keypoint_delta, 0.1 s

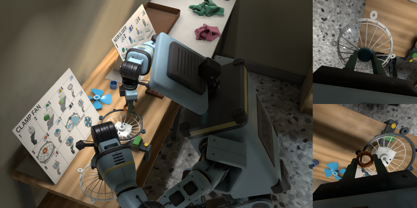R -31 1144 1200, 0 100 1, 21 1 -98, 46. L -100 1107 808, 0 100 0, 34 0 94, 39. Base. Camera 1303, 5 68 73, 100 -8 0

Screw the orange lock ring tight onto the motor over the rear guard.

R489493453494500487506499511 L500499500487500463513500537 B500500500
